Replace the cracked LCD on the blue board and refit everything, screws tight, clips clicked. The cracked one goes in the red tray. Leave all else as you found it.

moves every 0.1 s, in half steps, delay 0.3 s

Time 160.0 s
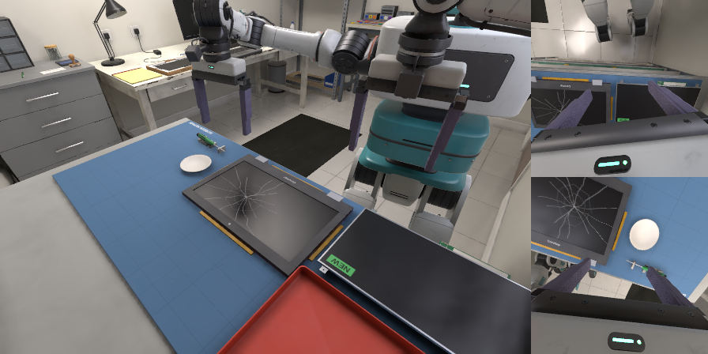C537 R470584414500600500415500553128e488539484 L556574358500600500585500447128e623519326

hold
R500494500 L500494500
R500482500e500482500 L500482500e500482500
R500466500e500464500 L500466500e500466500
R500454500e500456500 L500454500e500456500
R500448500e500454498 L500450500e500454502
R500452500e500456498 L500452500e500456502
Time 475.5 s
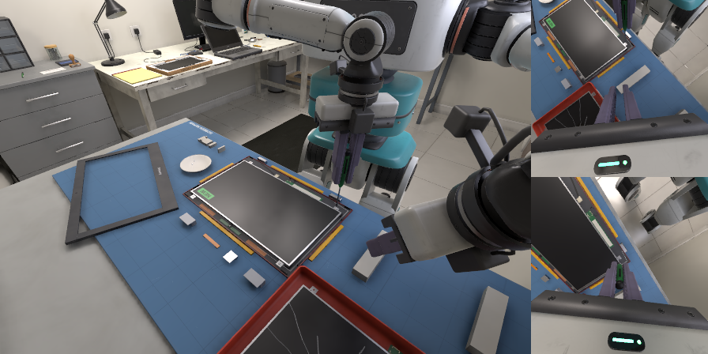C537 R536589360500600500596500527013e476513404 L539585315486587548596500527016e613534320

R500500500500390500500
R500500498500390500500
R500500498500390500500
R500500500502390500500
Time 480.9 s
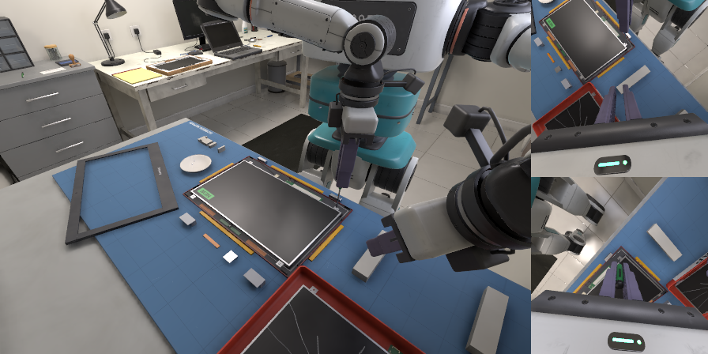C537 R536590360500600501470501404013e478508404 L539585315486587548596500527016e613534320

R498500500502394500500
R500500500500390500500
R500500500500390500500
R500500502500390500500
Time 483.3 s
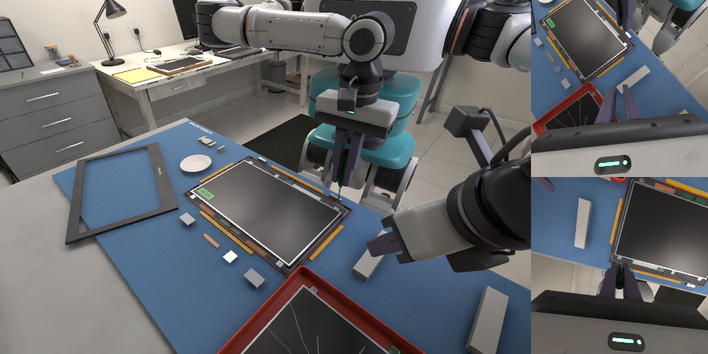C537 R536589359500600500409500542013e475522404 L539585315486587548596500527016e613534320

R502500500500390500500
R500500500500396500500
R500500500500434500500
hold
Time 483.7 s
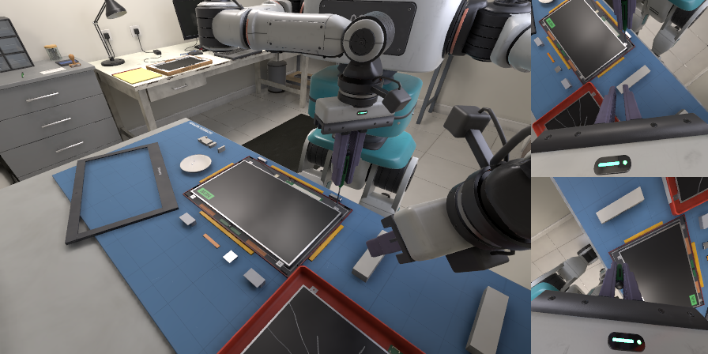C537 R536589359500600500408500461013e475523404 L539585315486587548596500527016e613534320

hold
hold
R500508500
R500516500500506500500
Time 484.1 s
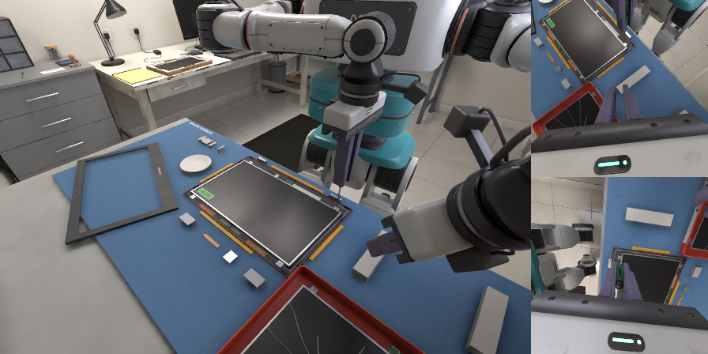C537 R536589359500600501430500429013e476523403 L539585315486587548596500527016e613534320

R500512500500546500500
R500506500500588500500
R498506500500608500500
R498506500500612500500
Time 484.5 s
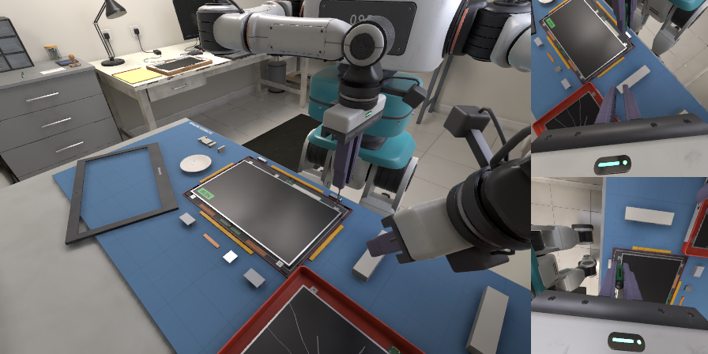C537 R536590359500600500421500439013e476524403 L539585315486587548596500527016e613534320

R498506500500612500500
R498506500500612500500e500494500
R498506500500612500500
R498506500500612500500
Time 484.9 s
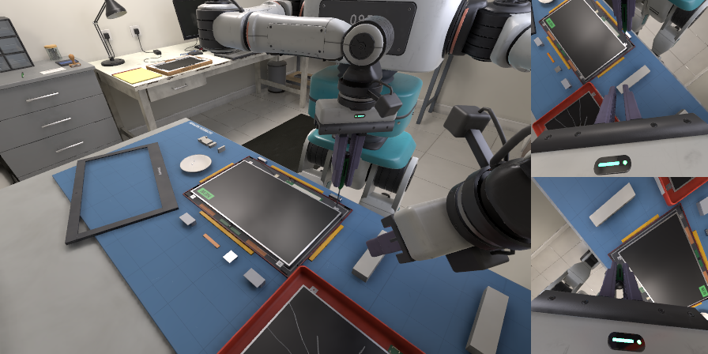C537 R536590359500600500401500516013e475523404 L539585315486587548596500527016e613534320

R498506500500612500500
R498506500500614500500
R498506500500614500500
R498506500500612500500
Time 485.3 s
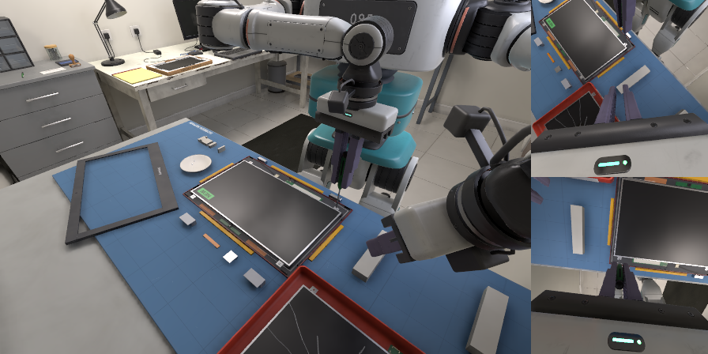C537 R536590359500600500446500584013e475522404 L539585315486587548596500527016e613534320

R500506500500612500500
R500506500500612502500e502492500
R500506500500612500500
R498506502500614500500
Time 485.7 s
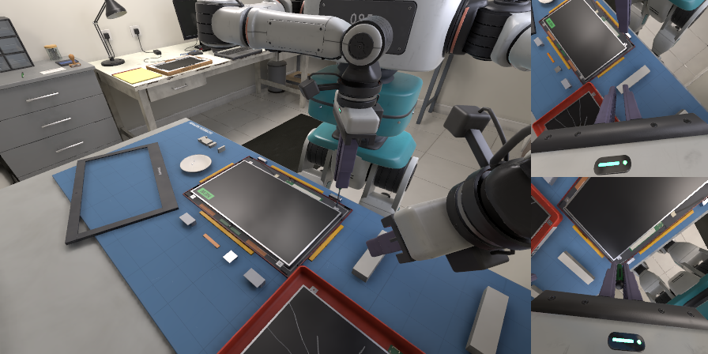C537 R536590360500600500526500597013e475521404 L539585315486587548596500527016e613534320

R500506502500614500500
R500506500500612500500
R500506500500612500500
R500506500500612500500e504488499
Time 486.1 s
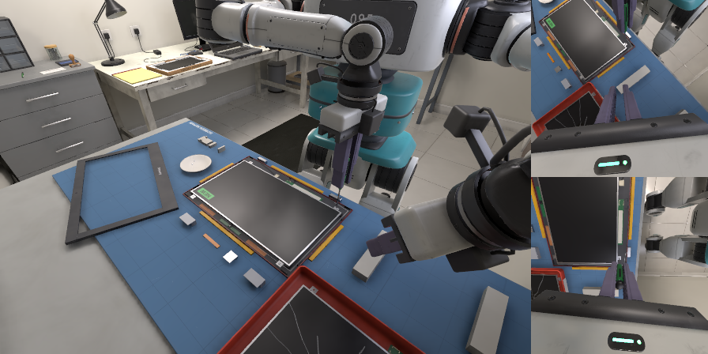C537 R536590360500600500589500545013e475519404 L539585315486587548596500527016e613534320

R500506500500612500500
R500506500500612500500
R500506500500612500500
R500506500502614500500
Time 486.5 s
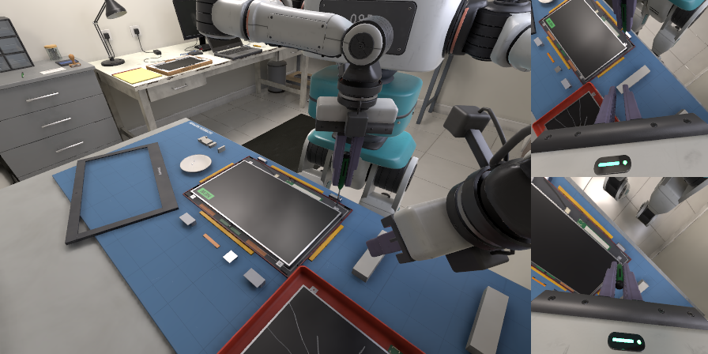C537 R536590360500600500593500464013e476516404 L539585315486587548596500527016e613534320

R500506500502614500500
R500506500500612502500
R500506500500612502500
R500504500500604500500
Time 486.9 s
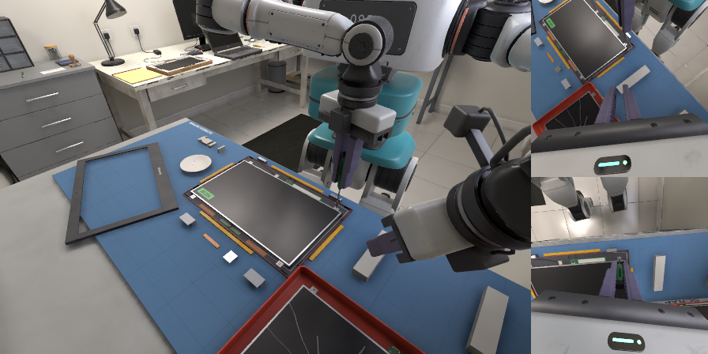C537 R536590360500600500535500406013e476514404 L539585315486587548596500527016e613534320

R500498500500566500500
R500492500500518500500
R500490500500458500500
R498494500502412500500
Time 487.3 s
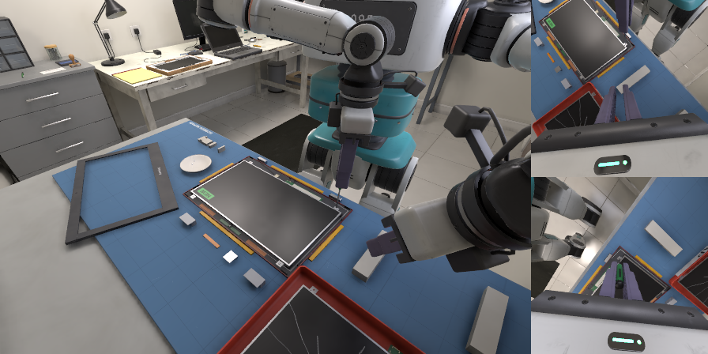C537 R536590360500600500468500405013e477512404 L539585315486587548596500527016e613534320

R498500500502394500500
R500502500500390500500
R500500500500390498500
R500500500500390500500
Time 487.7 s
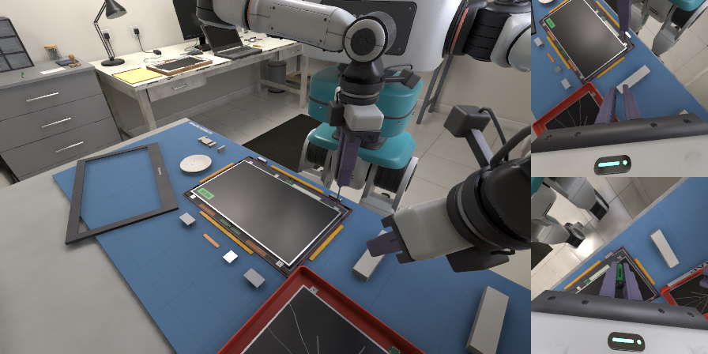C537 R536589360500600501520501402013e477513404 L539585315486587548596500527016e613534320

R498500500500390500500
R500500502500388500500
R500500500500388498500
R500500500500390498500
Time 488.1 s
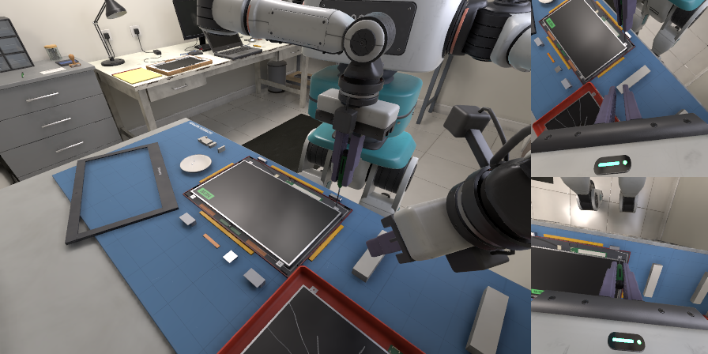C537 R536589360499600501586501449013e476516404 L539585315486587548596500527016e613534320

R498500500500390500500
R498500500500390500500
R500500500500388500500
R500500498500388500500
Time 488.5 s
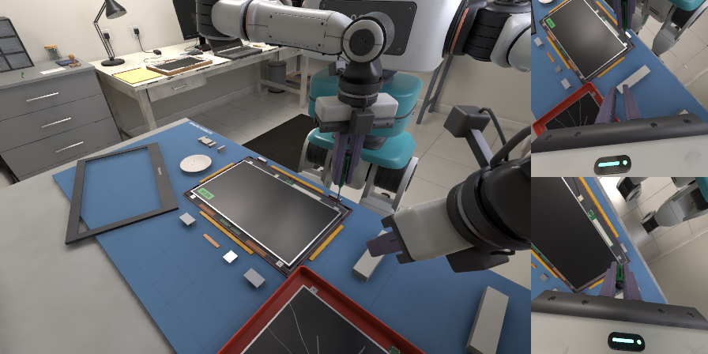C537 R536589360500600500596500529013e475518404 L539585315486587548596500527016e613534320

R500500498500390500500
R500500500500390500500
R500500500500390500500
R500500498500388500500
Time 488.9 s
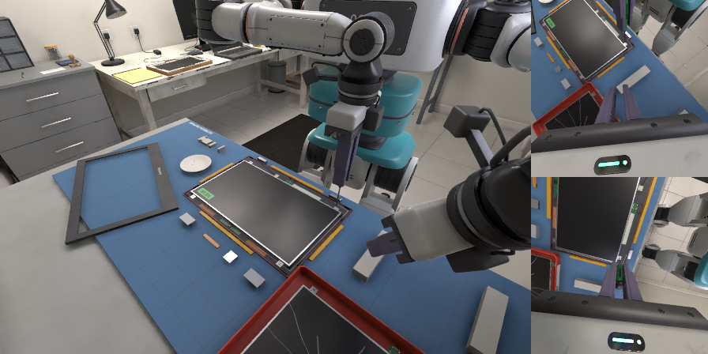C537 R536589360500600500542500591013e475520404 L539585315486587548596500527016e613534320

R500500498500388500500
R500500500502390500500
R500500500502390500500
R502500500500388500500
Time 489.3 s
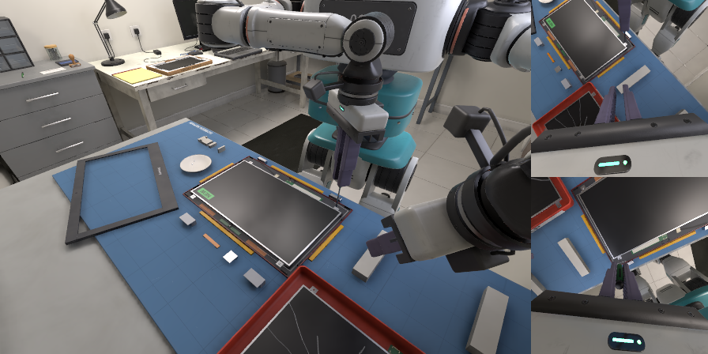C537 R536589359500600500461500592013e475521404 L539585315486587548596500527016e613534320

R502500500500388500500
R502500500500390500500
R500500500500390500500
R500500500500388500500
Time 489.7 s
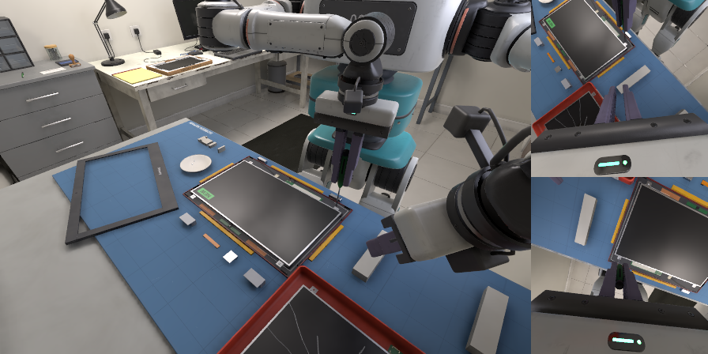C537 R536589359500600501403500523013e475523404 L539585315486587548596500527016e613534320

R500500500500388500500
R502500500500398500500
R500500500500436500500
R500500500
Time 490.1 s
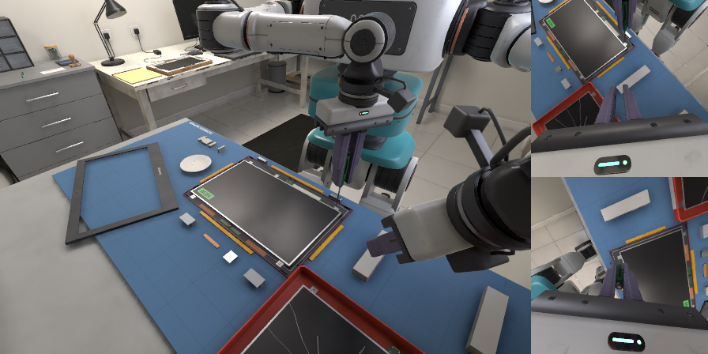C537 R536589359500600500412500452013e476524403 L539585315486587548596500527016e613534320

R500500500500496500500
hold
hold
R500508500
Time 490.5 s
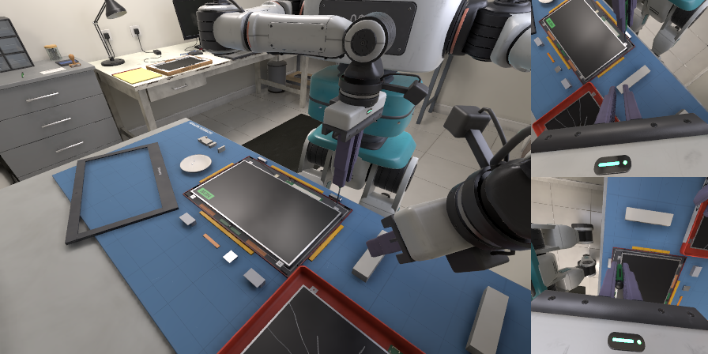C537 R536589359500600500430500429013e476524403 L539585315486587548596500527016e613534320

R500514500500508500500
R500512500500546500500
R500506500500588500500
R498506500500608500500
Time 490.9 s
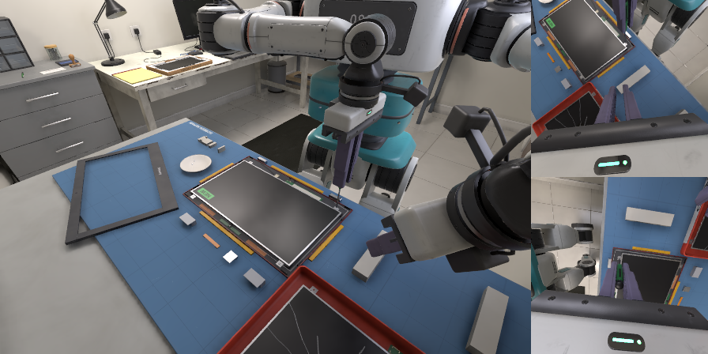C537 R536590359500600500428500430013e476524403 L539585315486587548596500527016e613534320

R498506500500612500500
R498506500500612500500
R498506500500612500500
R500506500500612500500
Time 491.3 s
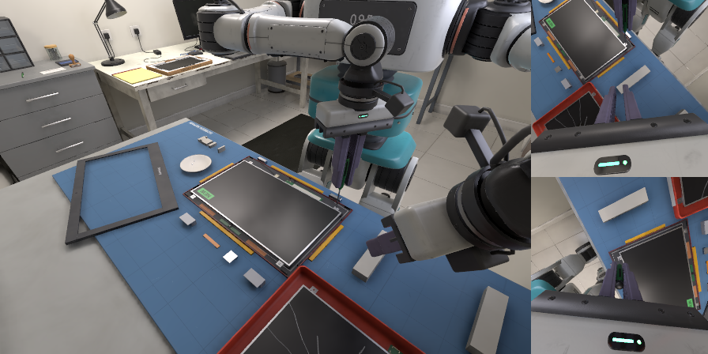C537 R536591359500600500400500496013e476524403 L539585315486587548596500527016e613534320

R500506500500612500500
R500506500500612500500
R498506500500612500500
R498506502500614500500
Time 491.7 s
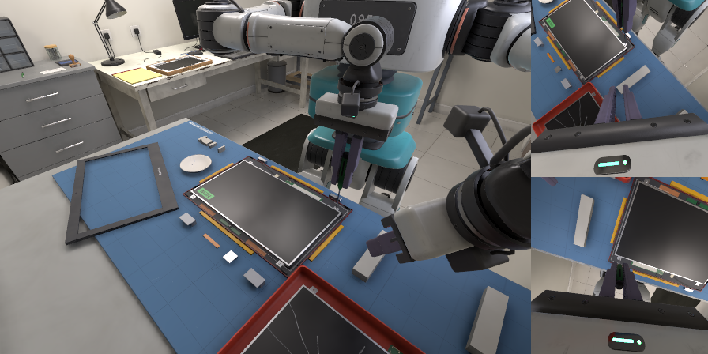C537 R536591359500600500430499571013e476523404 L539585315486587548596500527016e613534320

R500506502500614500500
R500506502500612500500
R500506502500612500500
R500506500500612500500e502488500
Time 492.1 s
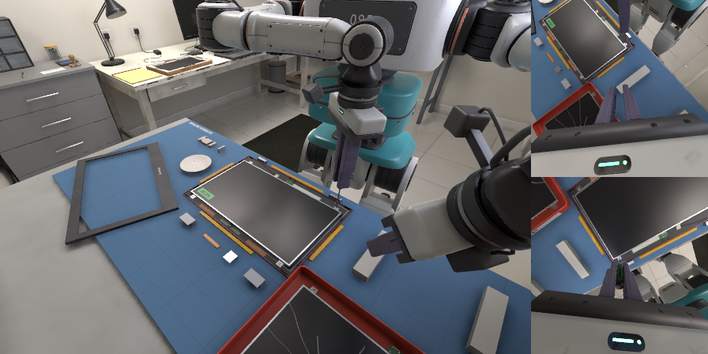C537 R536591360500600500506500600013e475523404 L539585315486587548596500527016e613534320

R500506500500612500500
R500506500500612500500
R500506502500612500500
R500506500500614500500
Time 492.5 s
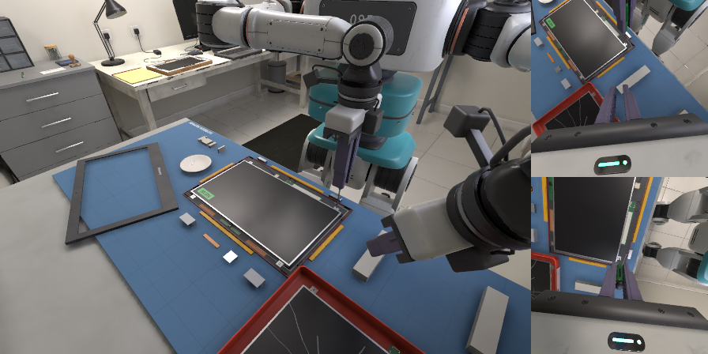C537 R536591360500600500578500562013e475520404 L539585315486587548596500527016e613534320

R500506500500614500500
R500506500500612500500
R500506500500612500500
R500506500500612500500
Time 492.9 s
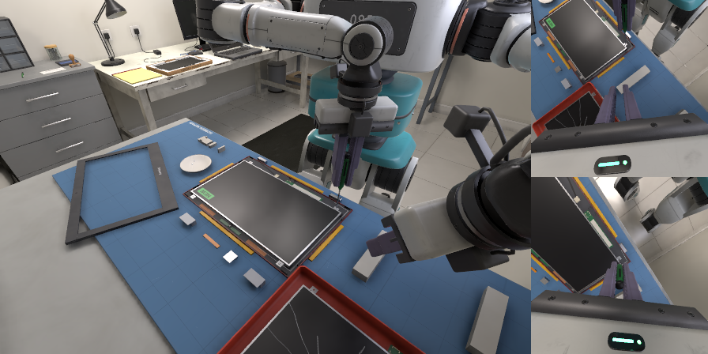C537 R536591360500600500599500483013e475519404 L539585315486587548596500527016e613534320

R500506500502612500500
R500506500502612500500
R500506500500612502500
R500506500500612502500
